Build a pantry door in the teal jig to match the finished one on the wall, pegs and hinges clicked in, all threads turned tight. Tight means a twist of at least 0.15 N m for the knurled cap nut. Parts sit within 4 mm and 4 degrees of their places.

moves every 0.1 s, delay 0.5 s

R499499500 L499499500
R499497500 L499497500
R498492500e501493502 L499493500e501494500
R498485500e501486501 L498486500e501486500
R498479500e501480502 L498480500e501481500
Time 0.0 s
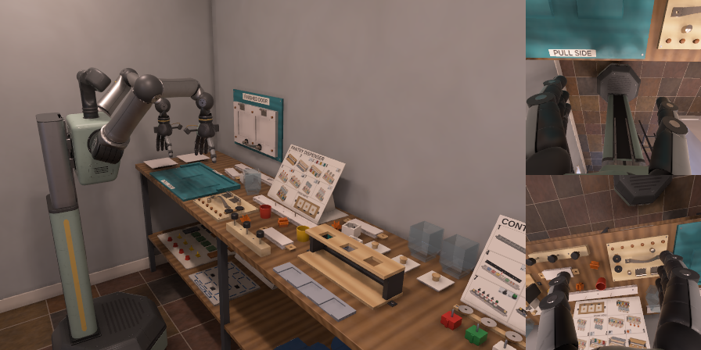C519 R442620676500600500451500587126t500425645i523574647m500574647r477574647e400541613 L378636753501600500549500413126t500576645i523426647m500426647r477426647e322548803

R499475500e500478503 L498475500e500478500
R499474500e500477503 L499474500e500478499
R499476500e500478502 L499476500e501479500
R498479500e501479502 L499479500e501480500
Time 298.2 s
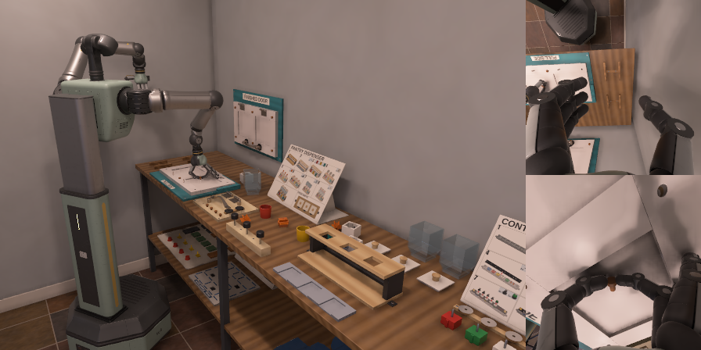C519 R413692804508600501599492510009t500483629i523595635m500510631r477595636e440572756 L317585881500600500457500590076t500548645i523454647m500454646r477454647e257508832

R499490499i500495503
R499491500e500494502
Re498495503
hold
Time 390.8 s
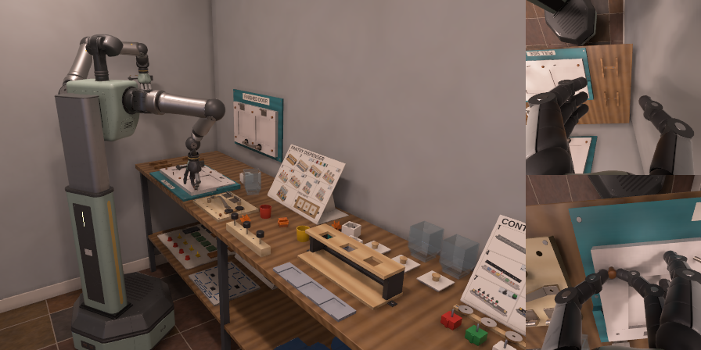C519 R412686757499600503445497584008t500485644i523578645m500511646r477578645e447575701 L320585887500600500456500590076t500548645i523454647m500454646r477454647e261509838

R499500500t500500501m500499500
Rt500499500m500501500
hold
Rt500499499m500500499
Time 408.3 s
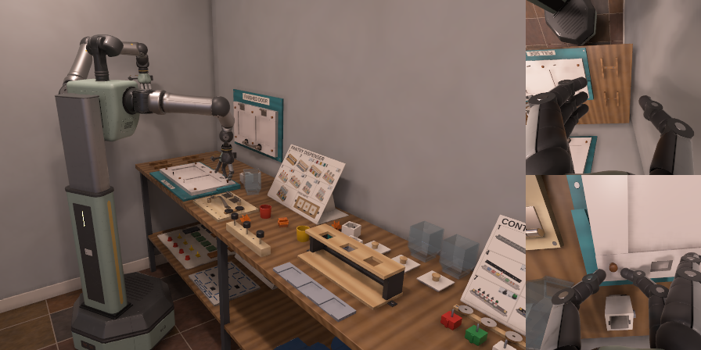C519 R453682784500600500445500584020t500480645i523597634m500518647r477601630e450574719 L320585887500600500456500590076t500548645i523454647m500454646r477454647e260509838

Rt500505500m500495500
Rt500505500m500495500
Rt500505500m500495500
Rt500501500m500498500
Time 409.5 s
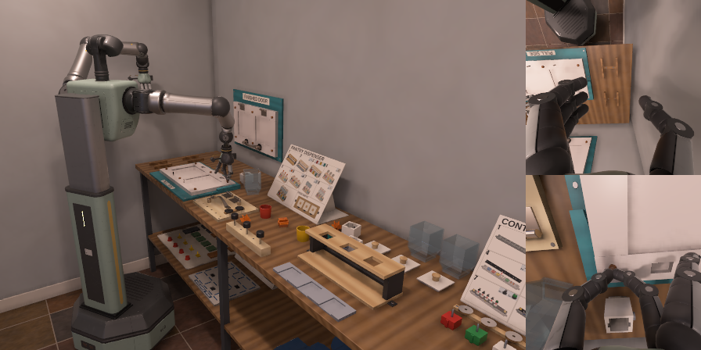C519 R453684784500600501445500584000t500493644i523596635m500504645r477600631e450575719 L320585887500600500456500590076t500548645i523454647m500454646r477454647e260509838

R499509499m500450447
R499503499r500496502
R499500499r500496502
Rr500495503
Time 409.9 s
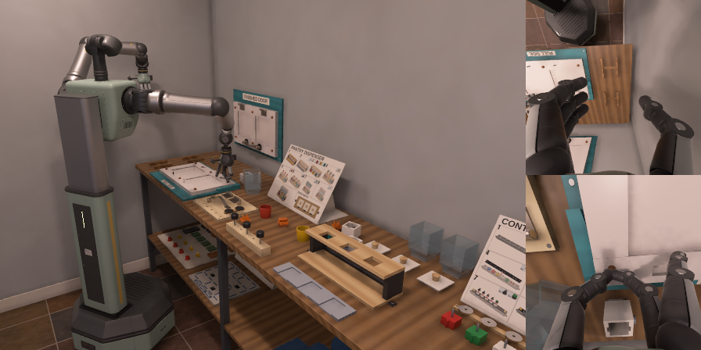C519 R453686784501600501445500584000t500492644i523586642m500502644r477594637e451576721 L319585887500600500456500590076t500548645i523454647m500454646r477454647e261509838

Rr500495503
Rt500537472m500452452
Rt500534476i500504497m500454458r500499500
R498493500t500535475m500454457
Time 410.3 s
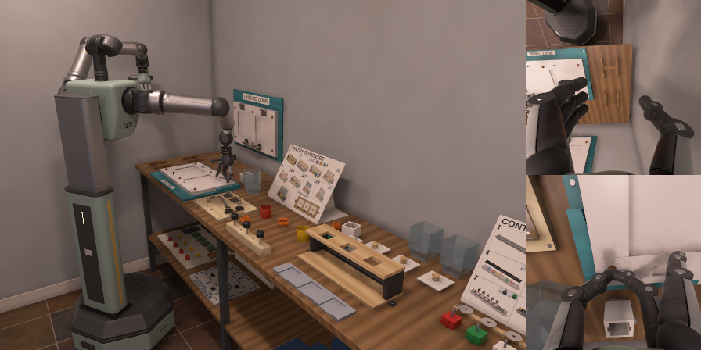C519 R453685784500600500445500584000t500493644i523586642m500503644r477586641e451576721 L320586887500600500456500590076t500548645i523454647m500454646r477454647e261509838

R498480500t500535474m500453455
R499470499m500452453r500498500
R499467499t500535473m500451452r500498501
R499475499t500536472m500451450r500498501
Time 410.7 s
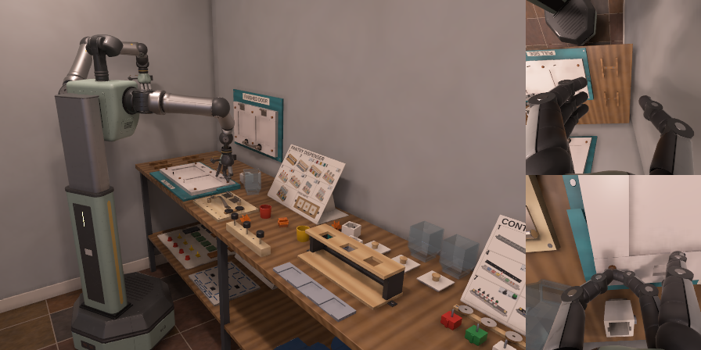C519 R453685784501600500445500584000t500493643i523586642m500503644r477582644e450576720 L320585887500600500456500590076t500548645i523454647m500454646r477454647e261509838

R498487500m500451449r500499501
Rt500536471m500451448
Rt500532475i500501499m500455456r500493503
Rt500527480i500498501m500460465r500493503
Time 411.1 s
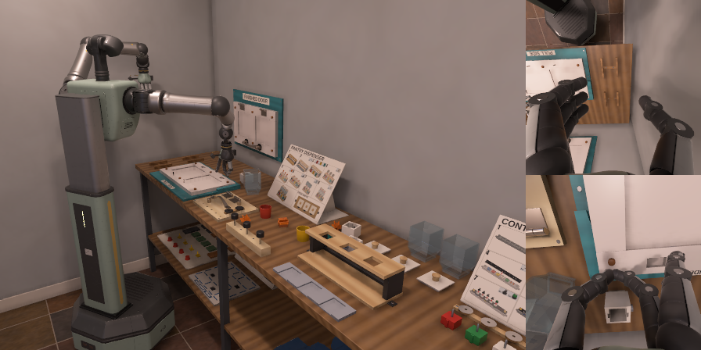C519 R453675784500600501445500584000t500494643i523585643m500504645r477581643e450573716 L320585887500600500456500590076t500548645i523454647m500454646r477454647e260509838

R499499499t500519487i500499500m500464471
Rt500503499i500502499m500491495
Rt500468509i500502499m500528509r500499500
Rt500439505i500499500m500556508
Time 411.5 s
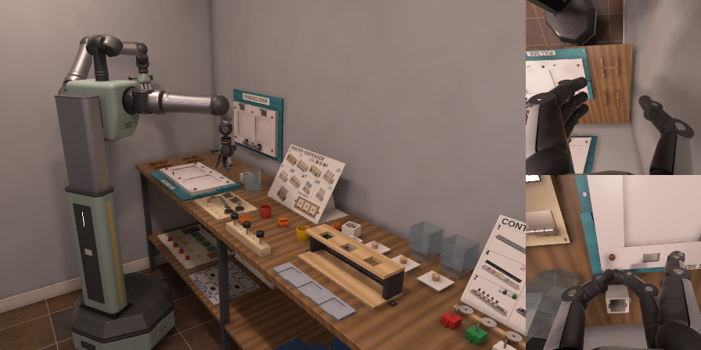C519 R453672784500600501445500584000t500494643i523585643m500504645r477580644e450572716 L320585887500600500456500590076t500548645i523454647m500454646r477454647e260509838

Rt500435501i500493502m500565504r500501500
Rt500456497m500547497
Rt500473492m500523494
Rt500486494m500511496
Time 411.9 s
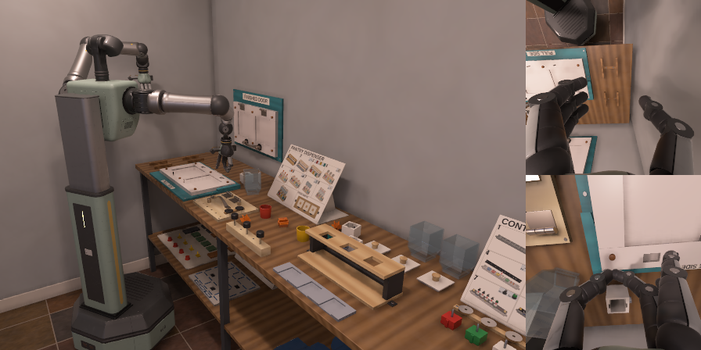C519 R453672784500600500445500584000t500489645i523581645m500506646r477573647e450572716 L320585887500600500456500590076t500548645i523454647m500454646r477454647e260509838

Rt500492496m500509497
R497499496500497500500t500501498i500497500m500502497r500496500
R495499490500492500500t500507500i500493500m500494499r500492500
R494499484500488500500t500510500i500490500m500490499r500490500
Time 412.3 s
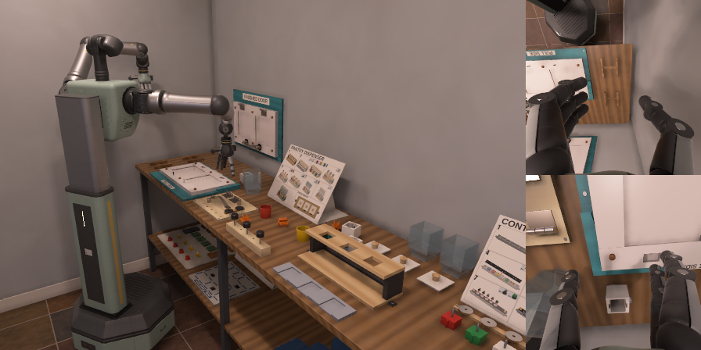C519 R453672784500600500445500584117t500432649i523574647m500567651r477575647e450572716 L320585887500600500456500590076t500548645i523454647m500454646r477454647e260509838

R493499482500486500500t500510499i500490499m500492498r500490499
R492499481500485500500t500509499i500490499m500493498r500490499
R492499480500484500500t500508499i500490499m500491499r500490499
R492499481500484500500t500507500i500490500m500490500r500490500
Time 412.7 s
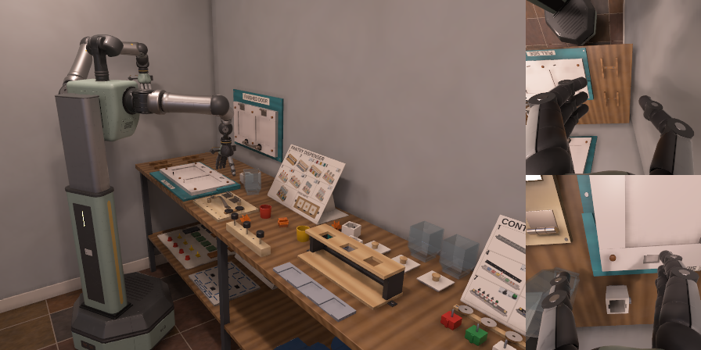C519 R452672782500600500441500581126t500427645i523571647m500571648r477570647e450572714 L320585887500600500456500590076t500548645i523454647m500454646r477454647e260509838

R492499481500485500500t500507500i500489500m500489500r500489500
R493499481500485500500t500507500i500488500m500489500r500488500
R495499482500485500500t500508500i500488500m500488500r500488500
R496500483500485500500t500508500i500488500m500488500r500488500
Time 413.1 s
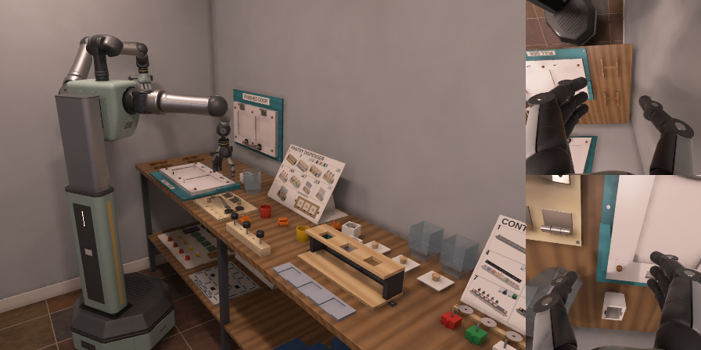C519 R450672775500600500426500567107t500437645i523559647m500561647r477559647e449572708 L320585887500600500456500590076t500548645i523454647m500454646r477454647e260509838

R497500484500485500500t500509500i500488500m500488500r500488500
R498500484500485500500t500509500i500488500m500488500r500488500
R499500485501484500500t500510500i500488500m500488500r500488500
R499501485501484501500t500510500i500488500m500488500r500488500
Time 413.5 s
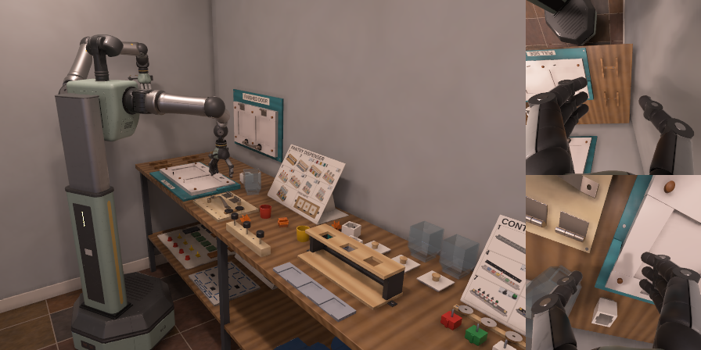C519 R447672767500600500412500548087t500444645i523546646m500549647r477546646e447572700 L320585887500600500456500590076t500548645i523454647m500454646r477454647e260509838

R500501486500485501500t500510500i500494500m500488500r500495500
R501501487500485501500t500511500i500495500m500495500r500495500e495503492
R502501487500485501500t500512500i500496500m500495500r500496500
R503501487500484501500t500512500i500497500
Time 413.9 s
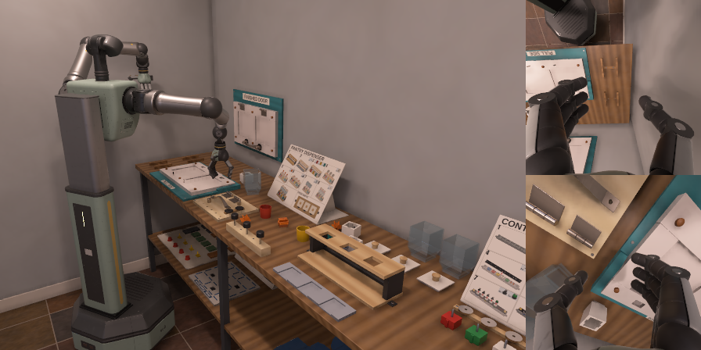C519 R446672760499600500404499527065t500453645i523533647m500535647r477532647e444572694 L320585887500600500456500590076t500548645i523454647m500454646r477454647e261509838

R503501488500485501500t500506500i500499500m500499500r500499500
R504502489500485501500t500512496i500493498m500492498r500493498
R505502489500485501500t500502500i500499500m500499500r500499500
R505501488500485501500t500504500
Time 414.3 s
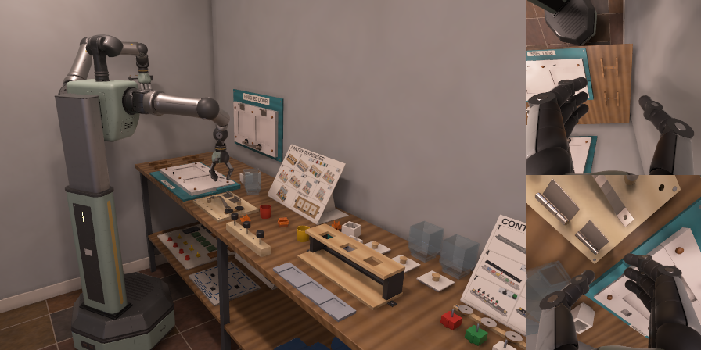C519 R447674754497600501400497501041t500466645i523523647m500524647r477523647e441572687 L320585887500600500456500590076t500548645i523454647m500454646r477454647e261509838

R504501489500485500500t500510497i500496499m500496499r500496499
R504502489499484500500t500524490i500488496m500488496r500488496
R505502489499484501500t500500501i500502500m500501500r500502500e499503499 Le503500501
R505503491500486501500t500494503
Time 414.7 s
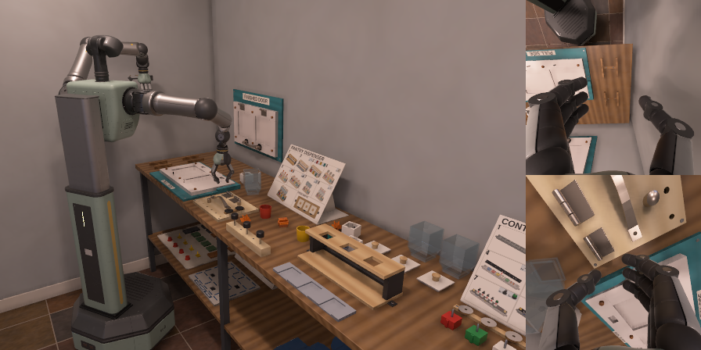C519 R449675749495600499403495478025t500476644i523519646m500519646r477518646e440571684 L320585887500600500456500590076t500548645i523454647m500454646r477454647e261509838

R506504493500489501500
R506505496499492500500m500504501
R507505500500495500500
R507505502500498500500
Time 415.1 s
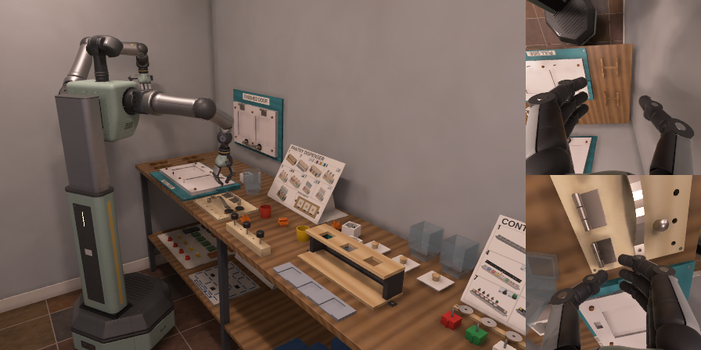C519 R451676744495600497409494458008t500487640i523513644m500513644r477513644e439571683 L320585887500600500456500590076t500548645i523454647m500454646r477454647e261509838

R506505502
R505505503
R506505503
R504503502
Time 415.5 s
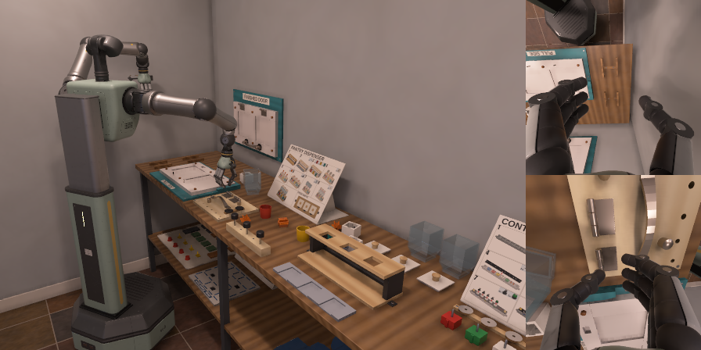C519 R455678742494600496417493445024t500478645i523521646m500520646r477521646e439571683 L320585887500600500456500590076t500548645i523454647m500454646r477454647e261509838

hold
R499499500
hold
hold
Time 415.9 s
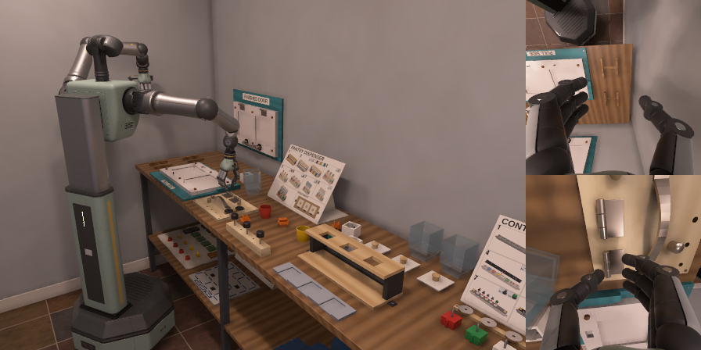C519 R458681744493600496418492444025t500478645i523521646m500521646r477521646e441572687 L320585887500600500456500590076t500548645i523454647m500454646r477454647e261509838

R498506503500501500500
R498513506
R498516505500501500500
R498515502
R498513501
R499511499
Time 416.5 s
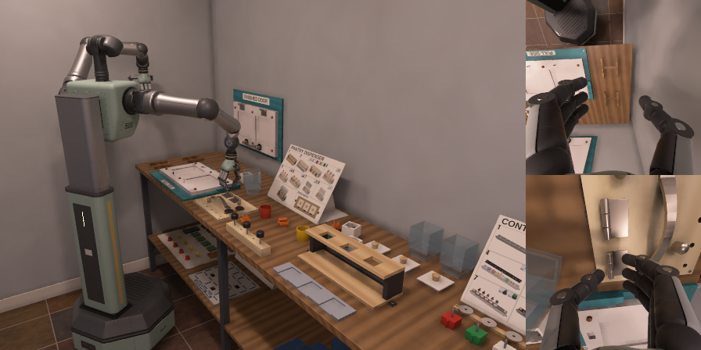C519 R459681744494600496418492444025t500478645i523521646m500521646r477521646e441572687 L320585887500600500456500590076t500548645i523454647m500454646r477454647e261509838

R499506499
hold
hold
hold
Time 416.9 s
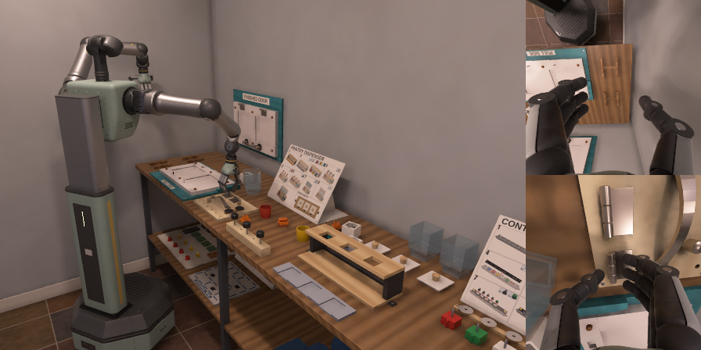C519 R459689746493600496417492445025t500478645i523521646m500521646r477521646e444573693 L320585887500600500456500590076t500548645i523454647m500454646r477454647e261509838

Rt500503500i500498500m500497500r500498500
Rt500504500i500496500m500496500r500496500
Rm500496500
Rt500504500i500496500m500496500r500496500
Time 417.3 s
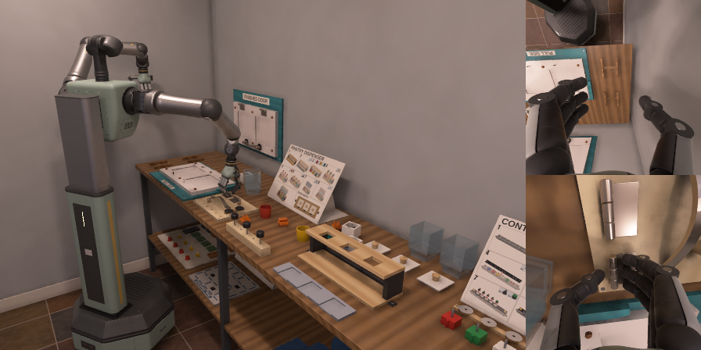C519 R459691746494600496417493445025t500478645i523521646m500521646r477521646e444573693 L320585887500600500456500590076t500548645i523454647m500454646r477454647e261509838

Rt500504500i500496500m500496500r500496500
Rt500504500m500496500
Rt500504500i500496500m500495500r500496500
Rt500499500i500496500r500496500
Ri500496500m500495500
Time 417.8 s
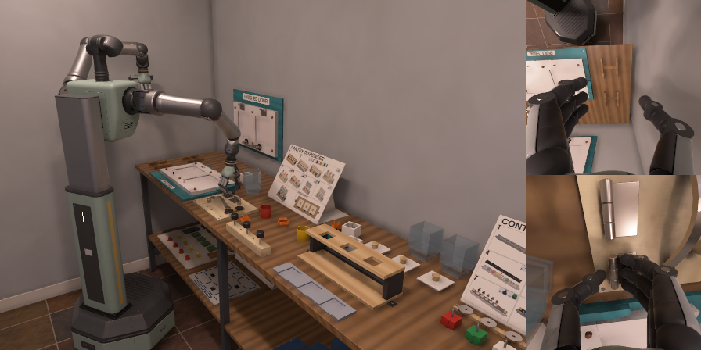C519 R459691746494600496417493445020t500481645i523519646m500518646r477518646e444573693 L320585887500600500456500590076t500548645i523454647m500454646r477454647e261509838

Ri500496500m500494500r500496500
Ri500496500r500496500
Ri500496500m500494499r500496500
Ri500496500m500493499r500501500
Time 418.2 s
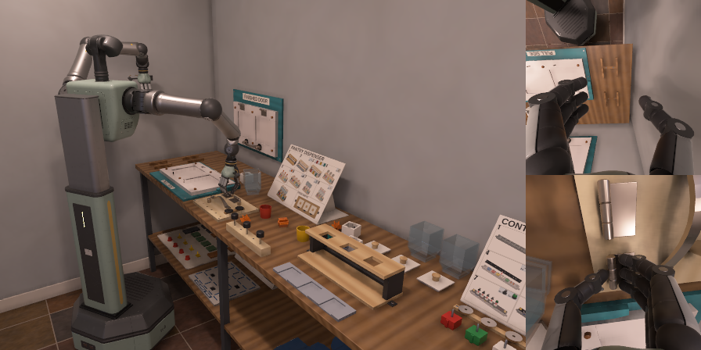C519 R458691746493600496417492445015t500484645i523516646m500517647r477514646e444573694 L320585887500600500456500590076t500548645i523454647m500454646r477454647e261509838

Ri500495500
Ri500501500
Ri500501500m500493499
Rm500494500
Rt500505498i500496499m500497499r500497499
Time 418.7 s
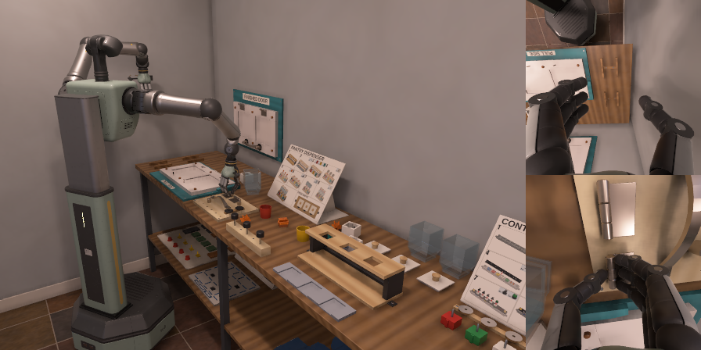C519 R458691746493600496417492445015t500482645i523511646m500515647r477510647e444573694 L320585887500600500456500590076t500548645i523454647m500454646r477454647e261509838

Rt500517493i500490496m500491496r500491497
Rt500527486i500485493m500485493r500486494
R500496500t500527485i500484492m500483492r500486493
R500487500i500483493r500486494
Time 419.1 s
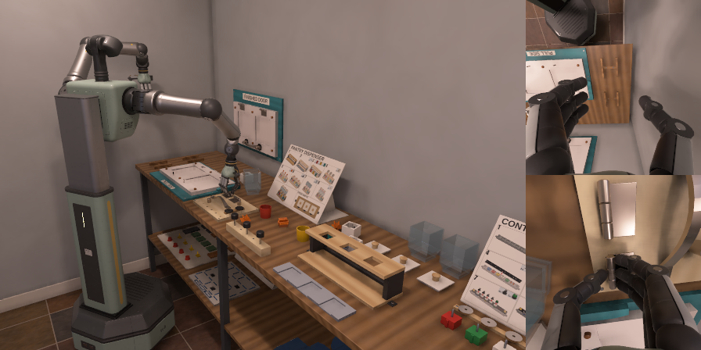C519 R458691746493600496417492445010t500482645i523511647m500510647r477511646e444573694 L320585887500600500456500590076t500548645i523454647m500454646r477454647e261509838

R499476501
R497469504t500525486r500485493
R493473511
R488482523
R484492535
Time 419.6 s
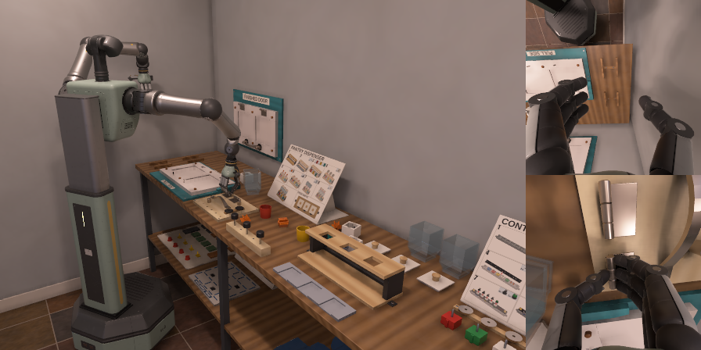C519 R459690746493600496417492445005t500486643i523509646m500509646r477509646e444573693 L320585887500600500456500590076t500548645i523454647m500454646r477454647e261509838

R481497544
R479499548e515502544
R478498548e513500547
R479497547e510500548
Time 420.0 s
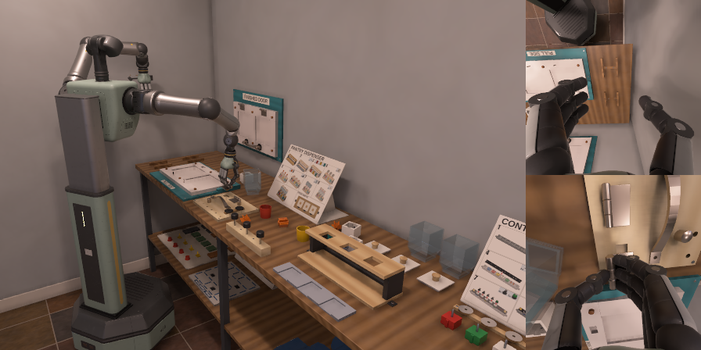C519 R457679750494600496417493445005t500486643i523509646m500509646r477509646e443572690 L320585887500600500456500590076t500548645i523454647m500454646r477454647e261509838

R478498547
R479498546
R479498547
R479498548
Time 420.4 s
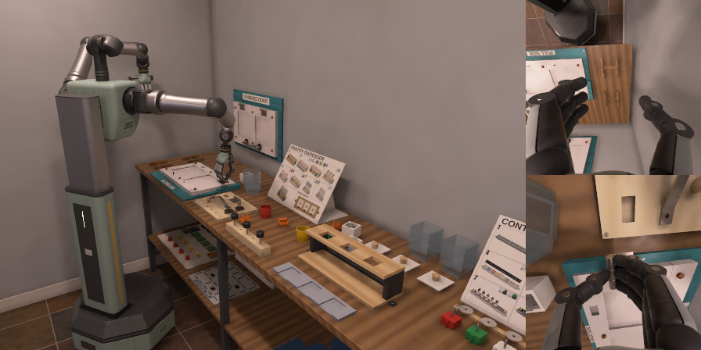C519 R449678769493600496417492445005t500486643i523509646m500509646r477509646e448573704 L320585887500600500456500590076t500548645i523454647m500454646r477454647e261509838

R479498548
R479498547
R479498546
R478498547e485501551
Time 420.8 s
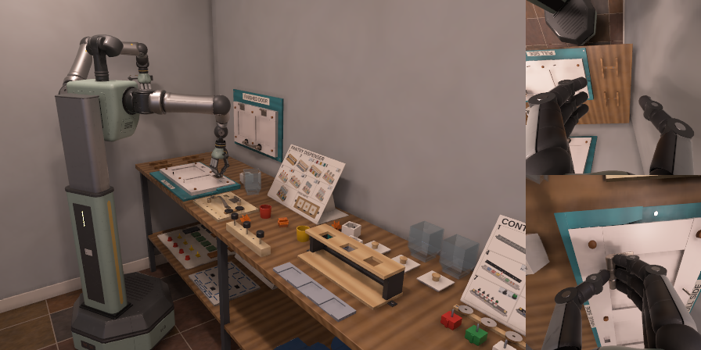C519 R440678790494600496417492445005t500486643i523509646m500509646r477509646e451573724 L320585887500600500456500590076t500548645i523454647m500454646r477454647e260509838

R478498547
R479497548
R479498547
R479498548
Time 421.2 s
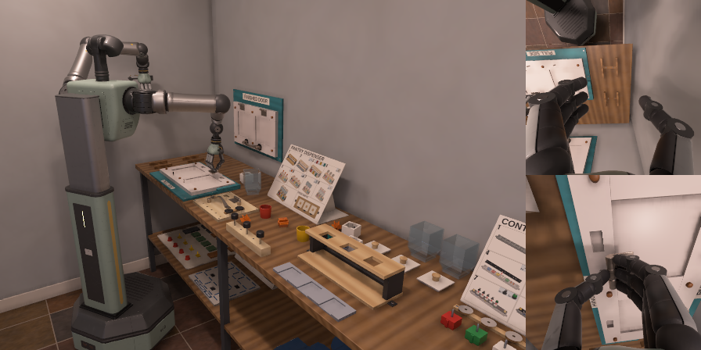C519 R431677814493600496417492445005t500486643i523509646m500509646r477509646e448575751 L320585887500600500456500590076t500548645i523454647m500454646r477454647e260509838

R479499547
R481500543
R484502536
R488506525
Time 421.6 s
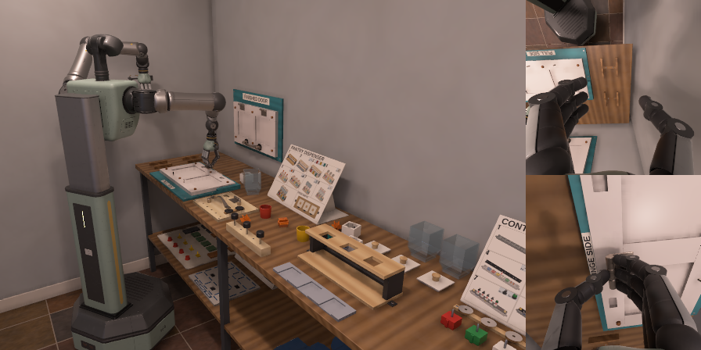C519 R422677835493600496417492445005t500486643i523509646m500509646r477509646e439576771 L320585887500600500456500590076t500548645i523454647m500454646r477454647e260508838

R493510513
R498509504t500525487i500483492
R500504500
hold
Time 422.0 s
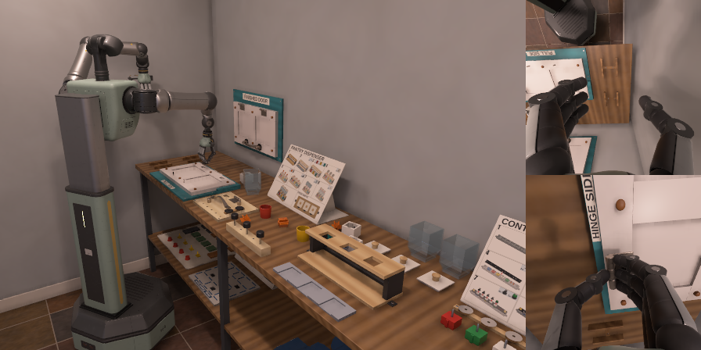C519 R415678853493600496417492445005t500486643i523509646m500509646r477509646e428577785 L320585887500600500456500590076t500548645i523454647m500454646r477454647e260508838

hold
hold
hold
hold
